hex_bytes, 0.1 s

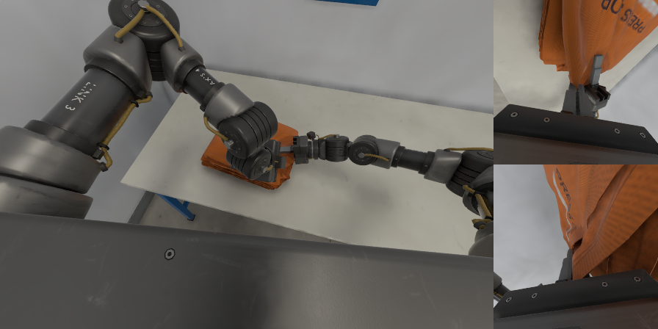R 102 538 364, -94 31 14, 31 95 -4, 3. L 103 478 283, 48 78 40, 12 -52 85, 3. Base. Head 5 60. Camera 645, 0 87 50, 100 0 0

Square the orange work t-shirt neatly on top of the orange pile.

8068057FD7ED81380EFFF8047E48207E38017FCF4C800800800800800
